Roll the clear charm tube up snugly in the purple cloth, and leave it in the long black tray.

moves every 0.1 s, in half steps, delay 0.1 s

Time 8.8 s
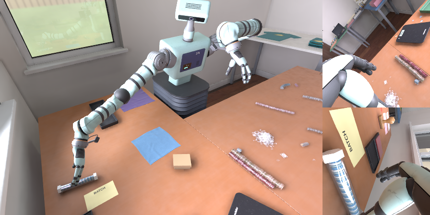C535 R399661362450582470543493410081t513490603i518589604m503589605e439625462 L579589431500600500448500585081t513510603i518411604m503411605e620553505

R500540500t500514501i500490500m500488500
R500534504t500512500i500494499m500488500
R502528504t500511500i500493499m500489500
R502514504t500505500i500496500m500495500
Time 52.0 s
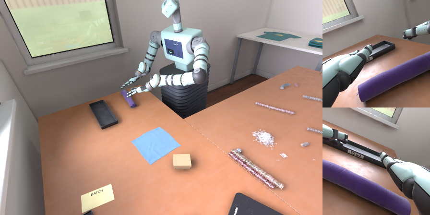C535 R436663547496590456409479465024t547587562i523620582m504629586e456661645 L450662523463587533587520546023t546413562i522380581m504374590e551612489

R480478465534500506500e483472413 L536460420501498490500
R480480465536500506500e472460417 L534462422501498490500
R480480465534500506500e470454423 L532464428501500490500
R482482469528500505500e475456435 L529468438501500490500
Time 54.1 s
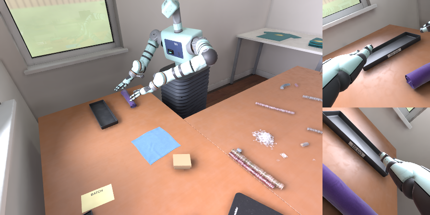C535 R429658536490599496410489458025t547587563i523620582m504629586e448648616 L461651496472590534587509548023t546413562i522380581m504374589e561583485

Rt500436537i496474519m500474516 Lm500497496
Rt464424534i497481513m500470513
Rt454439518i498486507m500478507
Rt464463504i499492503m500487503
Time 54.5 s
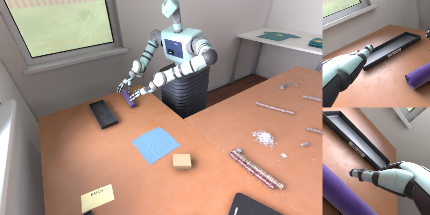C535 R429658536490599496410489458059t553528600i519597601m504602602e448648616 L461651496472590534587509548023t546413562i522380581m504374590e561583485

Rt483482498
Rt493492498 Lm500501500
Rt494497499
Lm500497496
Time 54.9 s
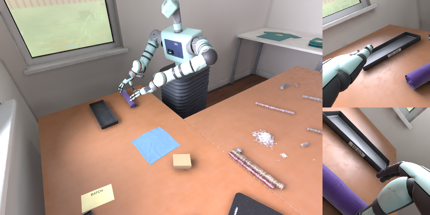C535 R429658536490599496410489458081t517491604i518589604m504590605e448648616 L461651496472590534587509548023t546413562i522380581m504374590e561583485

R500504502t497506501i500490502m500494500
R500518500500498500500t499511501m500489500e482492509
R502530498t499507501i500492501m500489500e481492511
R500538498500498500500t499505500i500496500m500495500
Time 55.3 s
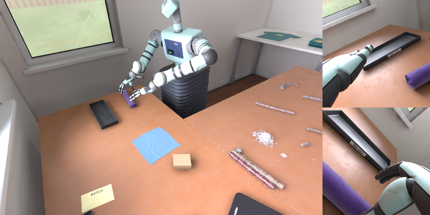C535 R429660535490599496410489457075t513495605i518581605m504584605e447648617 L461651496472590534587509548023t546413562i522380581m504374589e561583485

R500538498i500499500m499500500
R500534500t500508501i500496501m500499500 Lm500501500
R500528502t501500500i501500500m500499500 Lm500497496
R500524504t500505500i500496500m500497500
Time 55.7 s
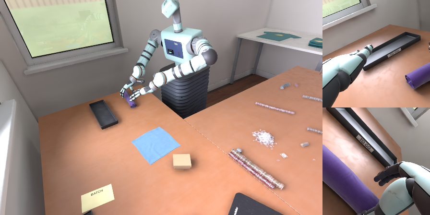C535 R429669534490599496411489456064t512501605i518577606m503579605e445648619 L461651496472590534587509548023t546413562i522380581m504374590e561583485

R502516504t500510500i500493500m500495500
R502506502t500499500i500501500m500499500
Rt500495499i500504499m500501500
Rt500493499 Lm500501500
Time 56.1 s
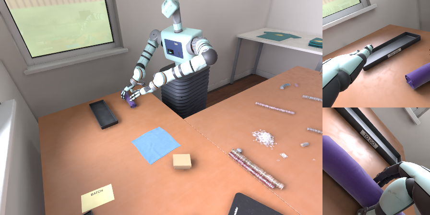C535 R429673535490599496411489456053t513508605i518572606m503575605e446648620 L461651496472590534587509548023t546413562i522380581m504374589e561583485

hold
Ri500501500m500501500 Lm500497496
Rt500504500i500496500m500497500
R498496502t500506500i500494500m500495500
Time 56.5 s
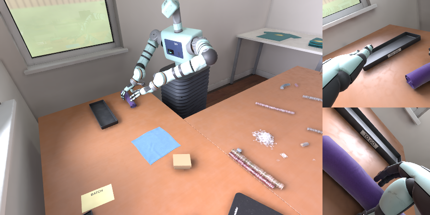C535 R429673534490599496411489456063t513501604i518577605m503577605e445648620 L461651496472590534587509548022t546413562i522380581m504376591e561583485

R496496500t500506500i500494500m500495500
R494498500t500505500i500494500m500495500
R494498500t500505500i500494500m500495500 Lm500501500
R496496498t500505500i500494500m500495500 Lm500497496
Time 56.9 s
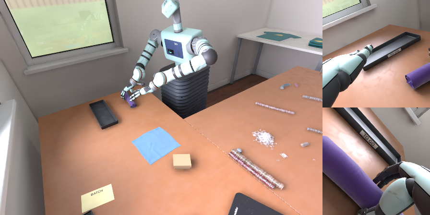C535 R428673534490599496411489456051t513507604i518571605m504572605e445648620 L461651496472590534587509548023t546413562i522380581m504374589e561583485

R496496498t500505500i500495500m500495500
R494496500t500504500i500495500m500495500
R494498500t500504500i500495500m500495500
R494498500t500504500i500496500m500495500
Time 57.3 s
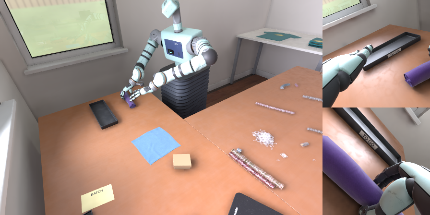C535 R427673533490599496411489456039t513513604i518564605m504565605e445647619 L461651496472590534587509548023t546413562i522380581m504374589e561583485

R496496500t500504500i500496500m500495500 Lm500501500
Rt500504500i500496500m500495500
Rt500505500i500495500m500495500 Lm500497496
R500496502t500501500i500495500m500494500
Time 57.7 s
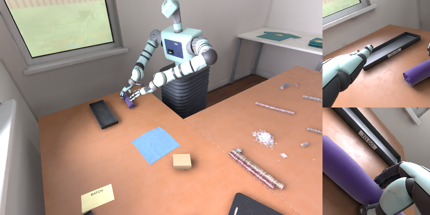C535 R426673533490599496411489456033t513514605i518560605m504560606e444647619 L461651496472590534587509548022t546413562i522380581m504376591e561583485

Ri500494500m500493500
Ri500493500m500493499
Rt500502500i500493500m500492499
Ri500492499m500492498 Lm500501500
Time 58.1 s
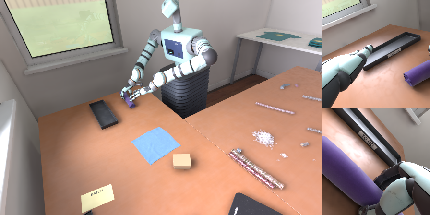C535 R426673533490599496411489456033t513511605i518557606m503556607e444647619 L461651496472590534587509548023t546413562i522380581m504374589e561583485

Rt500503500i500490499m500492499 Lm500497496
Rt500503500i500491499m500492499
Rt500503500i499497499m500492499
Rt500501499m500491498
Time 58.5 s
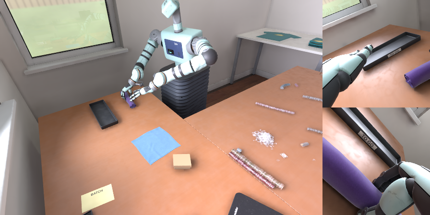C535 R426673533490599496411489456032t512507605i519552607m503552607e444647619 L461651496472590534587509548023t546413562i522380581m504374590e561583485

Rt500502500i499494499m500496498
Rt501507500i500492498m501495497 Lm500501500
Rt501513500i500490497m501495497
R500486502t501516499i499489496m500494497 Lm500497496
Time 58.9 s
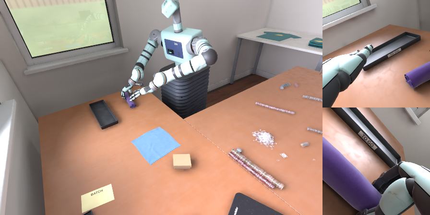C535 R426673533490599496411489456032t513504604i518549606m503548606e444647619 L461651496472590534587509548023t546413562i522380581m504374589e561583485

R500470502e492490494
R500456502m500495498
R500444504
R502436504
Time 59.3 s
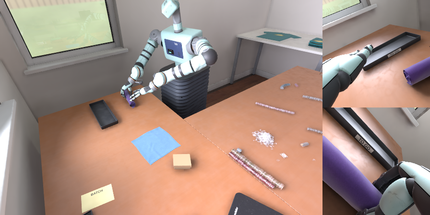C535 R426668533490599495411489456031t513504604i517548606m503548606e443646618 L461651496472590534587509548023t546413562i522380581m504374589e561583485

R502428502t500516499m501494497 Lm500501500
R500434502i500489496e499484478 Lm500497496
R502450502
R500470502500500500500m500494498
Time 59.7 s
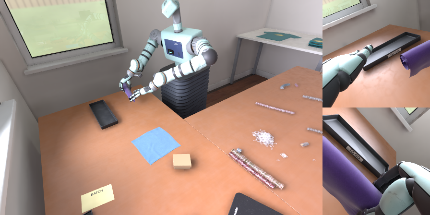C535 R426654533490599495411489456031t513504604i517548606m504548606e444644614 L461651496472590534587509548022t546413562i522380581m504375591e561583485

R500486502
hold
Lm500501500
hold
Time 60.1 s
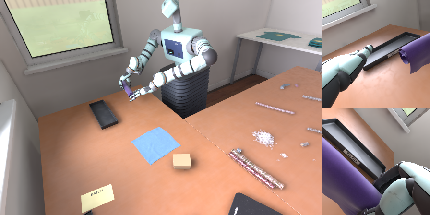C535 R426650533491599495411490456031t513504604i518548606m503547606e445643612 L461651496472590534587509548023t546413562i522380581m504373589e561583485

Lm500497496
B502501501
B512503506
B526506513
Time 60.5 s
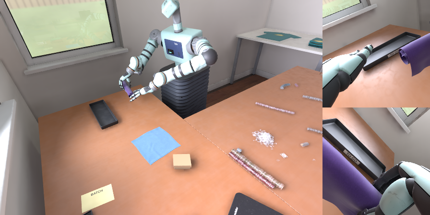C535 R426650533490599495411489456031t513504604i518548606m503547606e444643612 L461651496472590534587509548023t546413562i522380581m504375590e561583485

B537509519
Lm500501500 B541510520
Lm500497496 B536508518
B524505512
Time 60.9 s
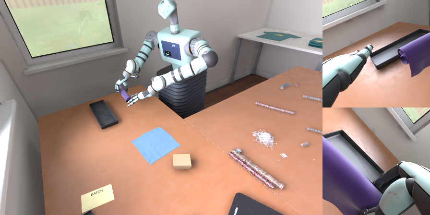C535 R422651514491599495413490452031t513504604i518548606m503547606e436643595 L459651480471590533585508553023t546413562i522380581m504374590e559583474

hold
hold
hold
Lm500501500
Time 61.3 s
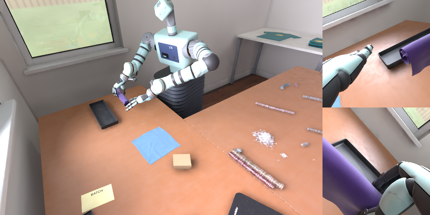C535 R421650508491599495414489450031t513504604i518548606m503547606e434644588 L459650473470590532583509554023t546413562i522380581m504374589e560583469

hold
Lm500497496
hold
hold
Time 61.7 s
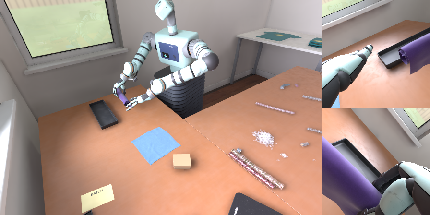C535 R420651507491599495414490450031t513504604i518548606m503547606e434643588 L458651473470590532583508554022t546413562i522380581m504376591e559583469

hold
hold
Lm500501500
Lm500497496
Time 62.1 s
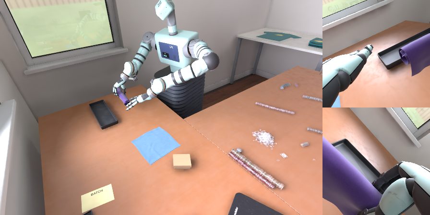C535 R421650508491599495414489450031t513504604i518548606m503547606e434643588 L459651474470590532583509554023t546413562i522380581m504374589e559583469

R498496502
R488496497498500502500
R475496487494500506500
R457498476493498512500
